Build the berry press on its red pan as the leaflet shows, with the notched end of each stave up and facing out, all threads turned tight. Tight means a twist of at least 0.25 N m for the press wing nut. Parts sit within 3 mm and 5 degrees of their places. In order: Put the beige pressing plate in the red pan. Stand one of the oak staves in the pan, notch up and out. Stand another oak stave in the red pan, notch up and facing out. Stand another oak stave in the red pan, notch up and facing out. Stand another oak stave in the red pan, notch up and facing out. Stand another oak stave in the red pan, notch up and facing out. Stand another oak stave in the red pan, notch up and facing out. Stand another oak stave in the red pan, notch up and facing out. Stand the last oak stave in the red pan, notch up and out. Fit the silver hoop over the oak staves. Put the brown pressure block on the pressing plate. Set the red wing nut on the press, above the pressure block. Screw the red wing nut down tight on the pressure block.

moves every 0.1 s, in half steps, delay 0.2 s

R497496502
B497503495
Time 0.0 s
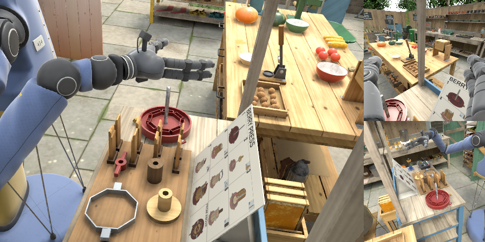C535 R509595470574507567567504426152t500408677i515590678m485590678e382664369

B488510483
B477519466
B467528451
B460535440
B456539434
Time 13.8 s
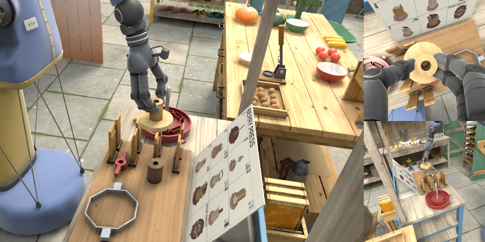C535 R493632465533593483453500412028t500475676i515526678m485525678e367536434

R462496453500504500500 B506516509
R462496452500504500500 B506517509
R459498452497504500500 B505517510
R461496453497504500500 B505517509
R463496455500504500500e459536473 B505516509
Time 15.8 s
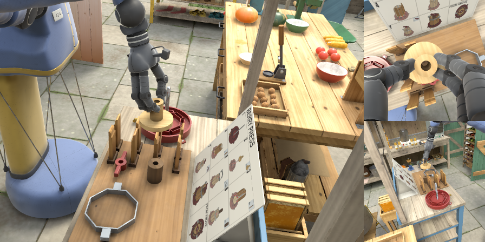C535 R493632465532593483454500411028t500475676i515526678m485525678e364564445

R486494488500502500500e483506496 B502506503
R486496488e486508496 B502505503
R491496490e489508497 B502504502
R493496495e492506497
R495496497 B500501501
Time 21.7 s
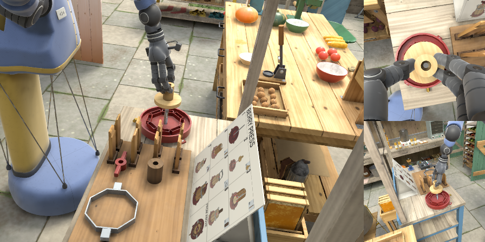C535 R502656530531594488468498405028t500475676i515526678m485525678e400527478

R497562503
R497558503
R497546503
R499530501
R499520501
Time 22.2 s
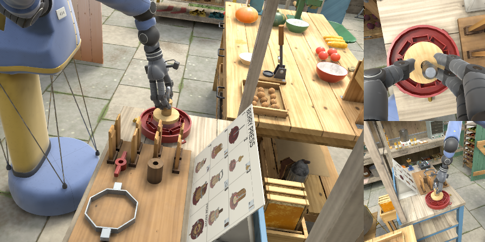C535 R501674530531594488468498405028t500475676i515526678m485525678e409535476

R497518503
hold
hold
hold
R499498501
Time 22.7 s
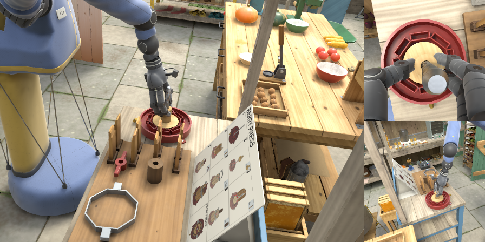C535 R501680530531594488468498405028t500475676i515526678m485525678e412538476

hold
R499498501
R499500501
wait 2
R499500501t500509497i500492498m500492498
Rt500501500i500499500m500499500
Rt500499500i500501500m500501500
Rt500498500i500503500m500503500
Rt500497500i500504500m500504500
Rt500492500i500507500m500508500
Rt500492500
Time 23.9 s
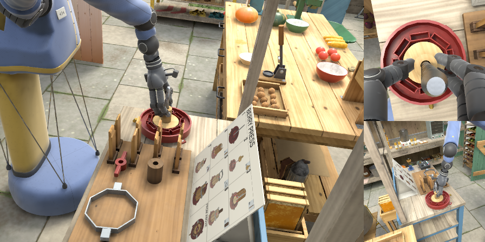C535 R501681530531594488468498405032t500472676i515528678m485527678e413538475

hold
Rt500498500
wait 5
R497496503
hold
hold
hold
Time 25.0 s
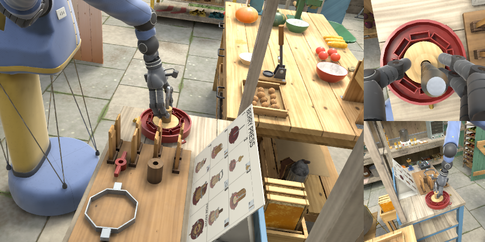C535 R501681530531594488468498405048t500464676i515535678m485535678e413538475

R500474503
R500448503
R497416503e458474498
R496394504e448468498
R497380503
R496380498501504501500t500504500i500496500m500496500
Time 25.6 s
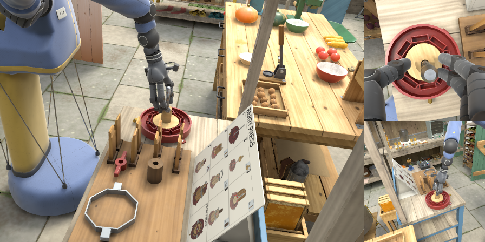C535 R501672530531594488468498405048t500464676i515535678m485535678e407534476

R490386482508518503500t500512500i500488500m500488500
R478398463514536506500i500488500m500488500
R468432443519554510500t500501500i500498500m500498500e444510473
R460464431522566510500t500507498i500494498m500494498e454530463
R459492424522572513500t500502499i500498499m500498499e464538462
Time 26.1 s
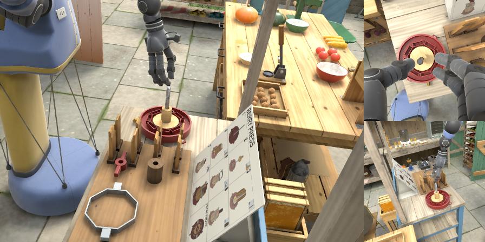C535 R499642526528595489456503410030t500473676i515526678m485526678e390525476

R456504424519574515500t500510497i500492498m500492498e472530471
R456510427517574517500t500513495i500489497m500489497e475504493
R456510427515576516500t500516494i500487496m500487496e477494499
R457514428512574516500t500495503i500503502m500503502e484486506
R458526428509570516500e493502498
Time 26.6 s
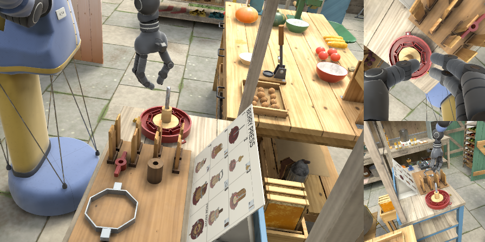C535 R488639506512599496411509455012t500483673i515518676m485518676e379530468

R468548443505554514500
R478568463501536510500t500496502
R491566484500518506500
R496548498
R498532504
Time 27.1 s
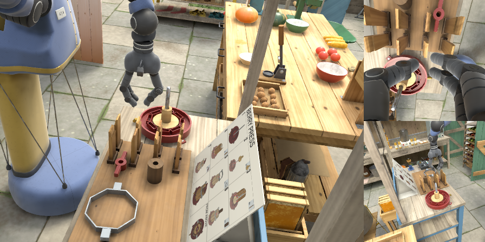C535 R479650490498600501400498509019t500478676i515520678m485520678e377533466

R496520504
R497510503
hold
hold
hold
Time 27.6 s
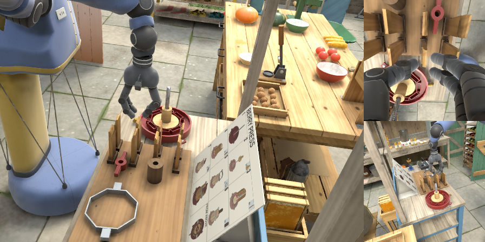C535 R479659490497600500401497511020t500478677i515520678m485520678e379537464

R496502501
R493510498
R496520498
R497528500
R499528501
R497524503
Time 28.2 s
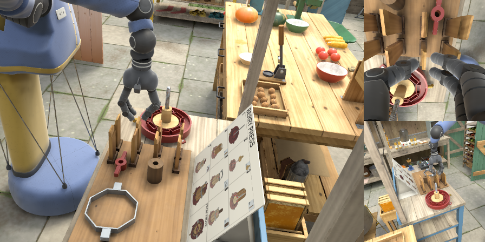C535 R478661489497600500401497511020t500478677i515520678m485520678e380538463

R497512503
hold
hold
Rt500505500i500496500m500497500
Ri500495500m500496500
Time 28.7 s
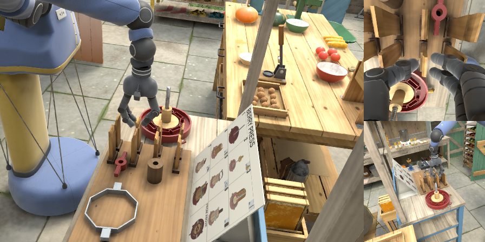C535 R478667489497600500401497511020t500478677i515520678m485520678e381540462

Rt500505500m500496500
Rt500505500i500495500m500496500
Rt500505500i500495500m500496500
Rt500505500i500495500m500496500
Rt500501500i500499500m500495500
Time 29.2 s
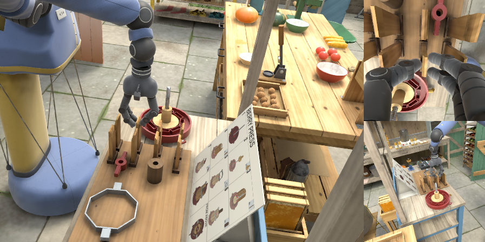C535 R478667489497600500401497511009t500484677i515515678m485516678e381541462

Rt500503498i500498499m500499499
Rt500508497i500495498m500496498
Rt500512495i500491497m500493497
Rt500512495i500491496m500492497
Ri500490496m500491497
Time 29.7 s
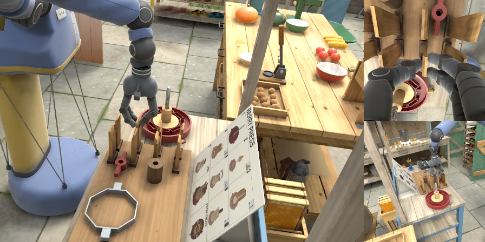C535 R478667489497600500401497511005t500486677i515513678m485514678e381541462

hold
hold
R497476503
R497452505500498500500
R500428516500486500500
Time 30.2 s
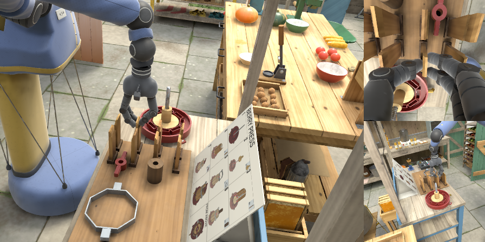C535 R478667489497600500401497511003t500487677i515512678m485513678e381541462

R502420530500470500500
R506442549499450499500e504466523
R506474561499434499500
R507494566500428500500
R506496567500426500500
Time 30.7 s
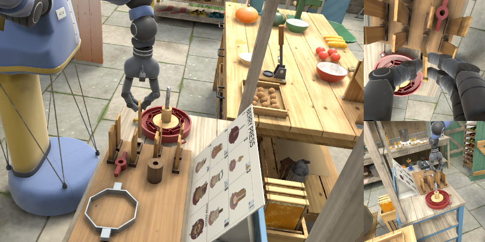C535 R479652495498600500401498489003t500487676i515512678m485513678e379532467

R506494570501426499500
R506494570501426499500
R507494568499426499500
R507496568499424499500
R506494570500426500500e528484523
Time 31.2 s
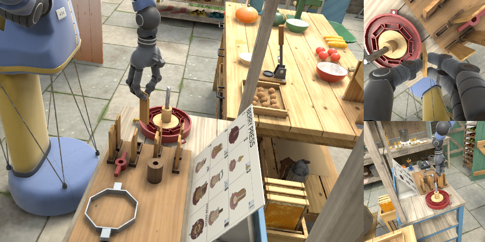C535 R481652512499600499429498430003t500487676i515512678m485513678e386523475

R506494570500426500500e529492517
R507496568500424500500e532510503
R506496567500426500500e534510505
R506496567497428500500e537514502
R509494567497426500500e539514505
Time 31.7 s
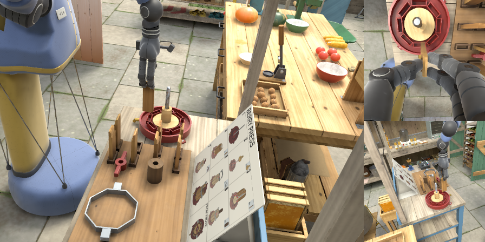C535 R483651530501600497491497400003t500487676i515512678m485513678e395518483

R512496562499426501500e538510509
R517496549499430501500e541520501
R529502512499454501500e532530488
R537512475500478500500
R524520473
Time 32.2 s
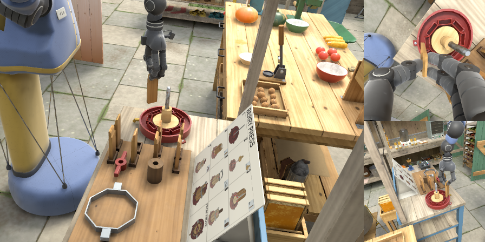C535 R487651546502600496555495417003t500487676i515512678m485513678e405520486

R508522491
R499514501
hold
hold
hold
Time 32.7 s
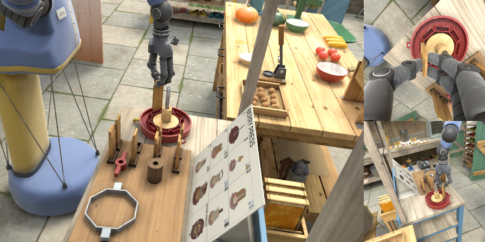C535 R492656542502600496563496423003t500487676i515512678m485513678e409524484

R497502503500502500500
R496508504500504500500
R494510505
R494510502499504499500
R494510502
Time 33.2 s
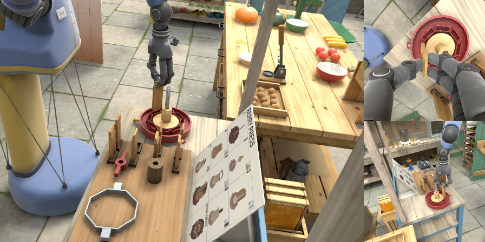C535 R492657542503600496562496422003t500487676i515512678m485513678e410525484

R497512503
R497514503
R497516503
R497518503
R499520501
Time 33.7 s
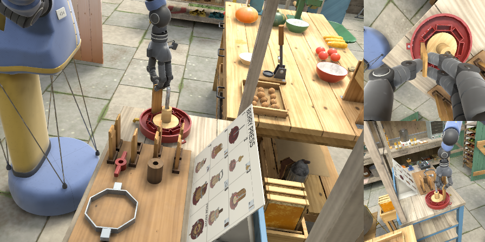C535 R491661542503600496561495421003t500487676i515512678m485513678e411526484

R500512503
hold
R497500503
hold
Rt500508497i500493497m500493497
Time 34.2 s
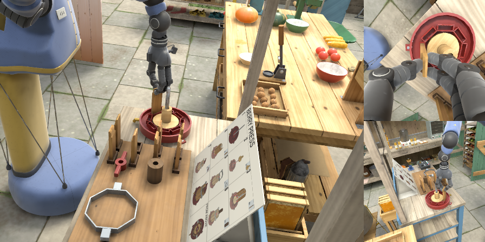C535 R492665542503600496561495421003t500488676i515512678m485514678e413527484

R497500503t500503499i500498499m500498499
Rt500499500i500501500m500501500e502514490
Rt500498500i500502500m500502500
R497500503t500497500i500503500m500503500
Rt500496500i500504500m500504500
Rt500494500m500504500
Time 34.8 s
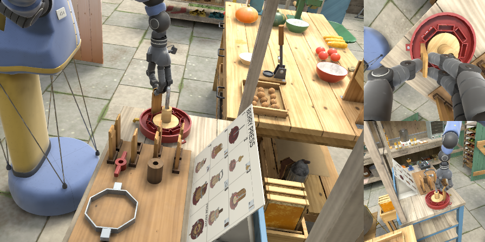C535 R491665542503600496561495421007t500486677i515515678m485516678e413528483

Rt500496500m500501500
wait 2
R499494501t500498500i500502500m500502500
R497474503
R497448503i500502500
R499416501500502500500
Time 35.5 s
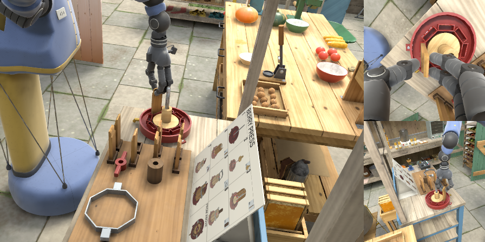C535 R491665542503600496561495421016t500480677i515518678m485519678e413528483

R499394496500510500500
R500400476503534500500e452480492
R503428455503558500500e460502479
R505464439503572500500e473518473
R505492437503578500500e483528469
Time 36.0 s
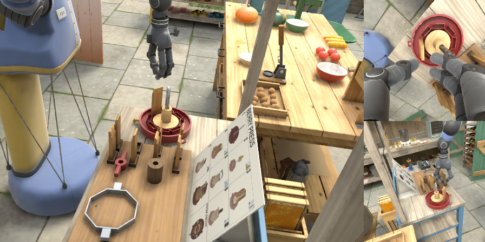C535 R491644540503600496551495414020t500478677i515520678m485521678e402521484

R505508437503580500500e491534468
R505516437503580500500e493536468
R504518438500578500500e495534470
R504520438500578500500e494512487
R505520439500578500500e493508493
